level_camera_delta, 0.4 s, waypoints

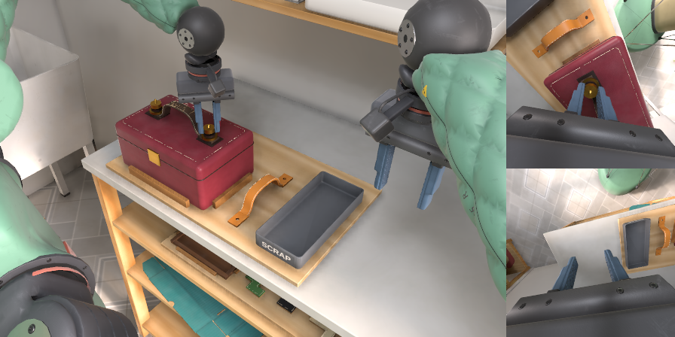R 192 396 450, 0 100 0, -77 0 64, 50. L -100 536 814, 0 100 0, -99 0 -14, 23. Camera 708, -1 63 78, 100 1 0

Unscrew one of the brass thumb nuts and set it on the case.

R500500501 L500500500501517500515
